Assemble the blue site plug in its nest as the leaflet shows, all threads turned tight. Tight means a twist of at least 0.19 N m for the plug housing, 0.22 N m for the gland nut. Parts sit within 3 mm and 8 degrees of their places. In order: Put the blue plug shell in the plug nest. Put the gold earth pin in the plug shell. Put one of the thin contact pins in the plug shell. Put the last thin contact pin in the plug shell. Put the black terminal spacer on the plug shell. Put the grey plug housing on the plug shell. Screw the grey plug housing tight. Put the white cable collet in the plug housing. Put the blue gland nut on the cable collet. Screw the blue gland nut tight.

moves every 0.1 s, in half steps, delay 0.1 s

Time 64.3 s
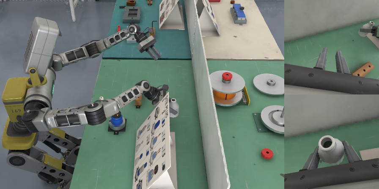C540 R536781559577564504506500400058e445742502 L521761638563557447436500423023e423764668

R414448556502454501500
R409452549500454500500
R403458544500454500500
R400462536500452500500e474482450
R396466528499452502500
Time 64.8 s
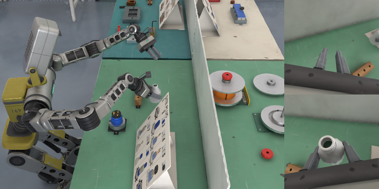C540 R512769573568564536546500411058e439736488 L521761638563557447436500423023e423764668

R391472515500454503500
R388478503502454501500
R391490484500452500500
R396500465500452500500
R407508446502452501500
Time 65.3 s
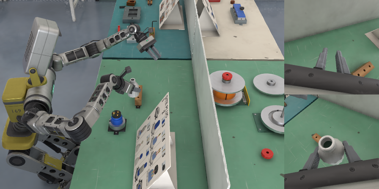C540 R485763574550564558576499436058e432737475 L521761638563557447436500423023e423764668

R423516430500454503500
R442522420499456502500
R460526420500458500500
R476532441502470501500e458532462
R490534468502484501500
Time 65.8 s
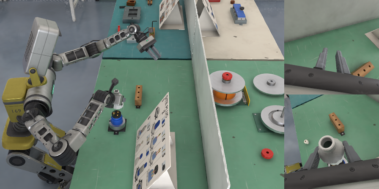C540 R466767555522564573596499471058e418750456 L521761638563557447436500423023e423764668

R497522487
hold
hold
hold
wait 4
R500502503497500500500
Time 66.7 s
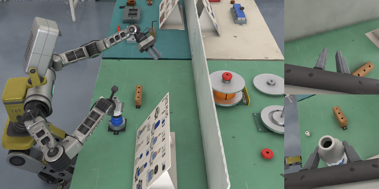C540 R465772551517564575598500478058e415753453 L521761638563557447436500423023e423764668

R500504503
R500508503
R500514500
R500524500
R500530500
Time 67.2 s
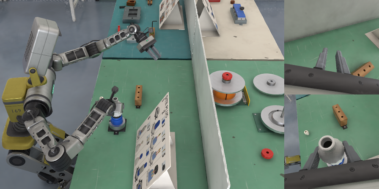C540 R465774552517565574598500478058e415753453 L521761638563557447436500423023e423764668

R498524499
R500512500
R500504500
hold
hold
R503504500500518500500
